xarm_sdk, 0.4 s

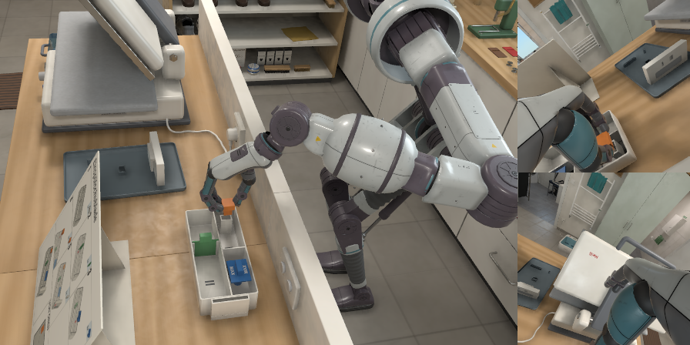R 601 29 476, 0 0 -100, 100 0 0, 119, tips 21 -14 152, 30 130 154, 6 130 155. L 558 539 101, 0 0 -100, -99 -12 0, 22, tips 22 -38 152, 30 -80 154, 5 -80 154. Base. Camera 638 1474 956, -12 -77 -63, -99 8 9
right.set_servo_cartesian([600.7, 29.2, 475.6, -179.9, -0.2, 90.0])
right.set_gripper_position(850)
right.move_thumb(21.3, -13.6, 151.9)
right.move_index(29.9, 129.6, 153.6)
right.move_middle(5.8, 130.3, 154.5)
left.set_servo_cartesian([557.8, 538.8, 101.2, -179.9, -0.3, -82.8])
left.set_gripper_position(155)
left.move_thumb(21.6, -38.0, 152.1)
left.move_index(29.5, -80.2, 153.8)
left.move_middle(5.2, -80.1, 153.8)
base.move(0.0, 0.0, 0.0)

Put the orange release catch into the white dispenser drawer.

right.set_servo_cartesian([600.5, 29.2, 475.7, -179.9, -0.2, 90.0])
right.move_thumb(21.2, -13.5, 151.9)
left.set_servo_cartesian([559.3, 539.3, 97.3, -178.9, 0.3, -83.4])
left.set_gripper_position(48)
left.move_thumb(24.6, -67.1, 141.1)
left.move_index(29.0, -60.0, 147.0)
left.move_middle(5.8, -70.1, 149.8)
base.move(0.0, -0.1, 0.0)
